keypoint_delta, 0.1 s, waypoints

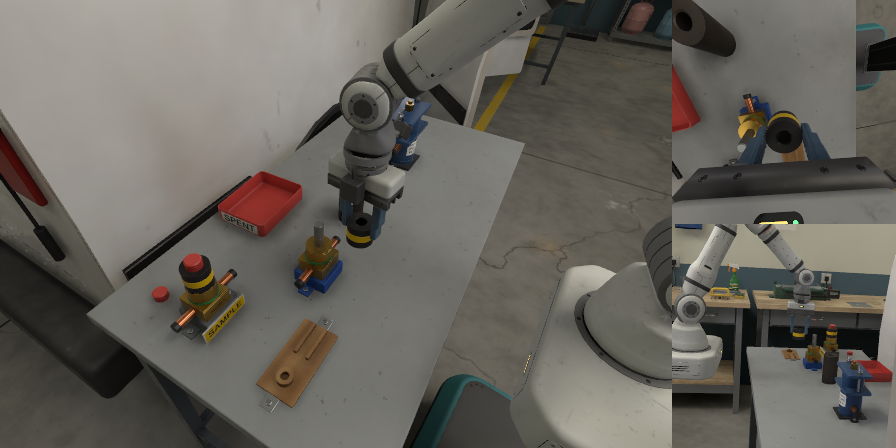R 57 425 455, 2 100 -1, 80 -2 -60, 47. Base. Camera 1387, 2 68 73, 100 -3 0

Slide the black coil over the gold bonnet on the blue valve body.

R447456514503500491492502509 B500500500
